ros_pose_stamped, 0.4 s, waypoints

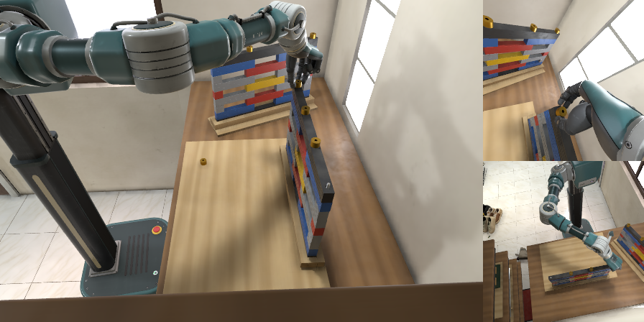R 692 -57 300, 0 -1 -100, 78 62 -1, 23, tips 15 28 124, 24 66 125, 6 66 126, -10 40 65, -22 39 59. Base. Camera 417 -797 743, 11 71 -70, 99 -17 -2
pose: {position: {x: 0.6922, y: -0.0567, z: 0.3000}, orientation: {x: 0.435, y: 0.900, z: -0.005, w: 0.001}}
gripper: {position: 0.0232}
thumb: {thumb_x: 0.0147, thumb_y: 0.0279, thumb_z: 0.1239}
index: {index_x: 0.0242, index_y: 0.0659, index_z: 0.1249}
middle: {middle_x: 0.0062, middle_y: 0.0664, middle_z: 0.1255}
ring: {ring_x: -0.0103, ring_y: 0.0402, ring_z: 0.0647}
little: {little_x: -0.0218, little_y: 0.0392, little_z: 0.0593}
base: {forward: 0.0000, left: 0.0000, turn_left: 0.000}

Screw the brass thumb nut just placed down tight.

pose: {position: {x: 0.6928, y: -0.0579, z: 0.2990}, orientation: {x: 0.167, y: 0.986, z: 0.000, w: -0.002}}
gripper: {position: 0.0168}
thumb: {thumb_x: 0.0147, thumb_y: 0.0309, thumb_z: 0.1249}
index: {index_x: 0.0232, index_y: 0.0629, index_z: 0.1259}
middle: {middle_x: 0.0062, middle_y: 0.0613, middle_z: 0.1255}
ring: {ring_x: -0.0103, ring_y: 0.0402, ring_z: 0.0655}
little: {little_x: -0.0215, little_y: 0.0393, little_z: 0.0593}
